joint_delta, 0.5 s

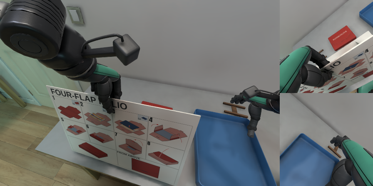R joints 77 93 -80 129 59 -62 55, 423 -341 930, -8 2 -100, 98 -17 -9, 96, tips 15 -32 111, 21 125 112, 4 126 112, -12 127 109, -29 121 88. L joints 138 56 -109 139 95 -73 70, 334 97 1064, -23 1 -97, -95 22 22, 0, tips 15 -40 124, 24 -52 125, 6 -53 125, -10 -42 56, -22 -42 51. Torso joints 260. Base. Head 4 38. Camera 133 6 1317, 72 6 -70, 7 -100 -1

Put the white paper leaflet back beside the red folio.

R500500499499500501500500t500500500i500500500m500499501r500500500l500500500 L421435468416488531468500t502480492i498510496m499509495r500500500l501500500 B500500500
